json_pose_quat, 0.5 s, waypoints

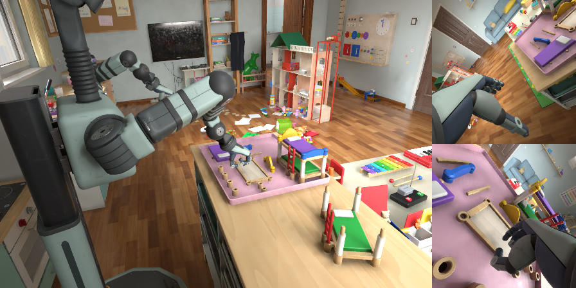R 522 -59 35, -1 1 -100, 98 -22 -1, 10, tips 14 22 90, 15 54 91, 5 37 62, -9 34 55. L 396 349 203, -1 0 -100, -100 0 1, 81, tips 13 10 103, 18 -89 104, 3 -89 105, -11 -90 102. Base. Camera 10 -847 572, 42 81 -42, 87 -49 -6
{"right": {"position": [0.522, -0.059, 0.035], "rotation": [0.008, -0.781, -0.624, 0.001], "gripper": 0.010, "thumb": [0.014, 0.022, 0.090], "index": [0.015, 0.054, 0.091], "middle": [0.005, 0.037, 0.062], "ring": [-0.009, 0.034, 0.055]}, "left": {"position": [0.396, 0.349, 0.203], "rotation": [0.003, 0.707, -0.707, -0.003], "gripper": 0.081, "thumb": [0.013, 0.010, 0.103], "index": [0.018, -0.089, 0.104], "middle": [0.003, -0.089, 0.105], "ring": [-0.011, -0.090, 0.102]}, "base": [0.000, 0.000, 0.000]}

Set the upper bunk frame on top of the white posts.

{"right": {"position": [0.522, -0.058, 0.031], "rotation": [0.008, -0.781, -0.625, 0.000], "gripper": 0.011, "thumb": [0.014, 0.023, 0.090], "index": [0.014, 0.055, 0.091], "middle": [0.005, 0.036, 0.063]}, "left": {"position": [0.396, 0.348, 0.204]}}
